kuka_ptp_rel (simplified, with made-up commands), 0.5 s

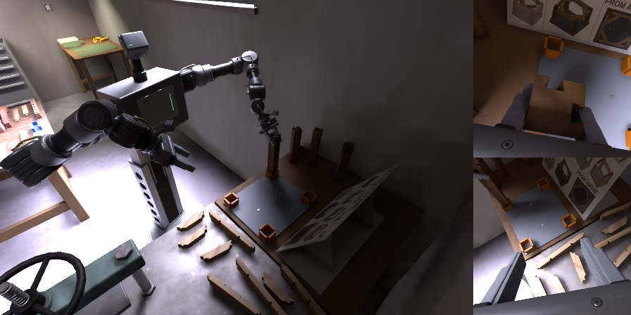R joints 109 55 -75 108 -72 18 -80, 556 -250 1315, 39 55 -73, 82 -58 0, 70. L joints 105 54 -123 114 -31 -27 -59, 618 310 1073, 68 -20 -71, -28 -96 0, 44. Torso joints 839. Base. Camera 1031 -646 1801, -45 64 -63, 83 55 -4

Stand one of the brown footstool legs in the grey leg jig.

L: PTP_REL {A1 -1.86, A2 -0.17, A3 -0.08, A4 -0.67, A5 1.74, A6 -0.74, A7 -1.32}
L: GRIP(34.1)
